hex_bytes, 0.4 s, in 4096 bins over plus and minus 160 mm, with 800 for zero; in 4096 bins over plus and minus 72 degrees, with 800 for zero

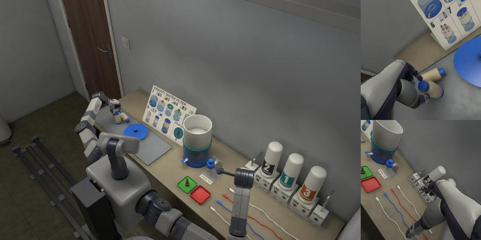R 264 1116 781, 0 100 0, 37 0 93, 96, tips 15 -12 123, 21 106 124, 4 106 125, -13 107 122, -28 104 102. L -493 1408 1647, 0 100 0, -67 0 -75, 22, tips 15 -21 125, 15 -72 126, 6 -44 74, -10 -40 66, -22 -39 60. Base. Camera 1519, -1 67 74, 100 1 0

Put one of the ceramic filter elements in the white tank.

800800800800800800000800800800800800800800800800800800800800800800805802802800800800DAF7FD7B27FD80384F800800800800800800800800800800800800800
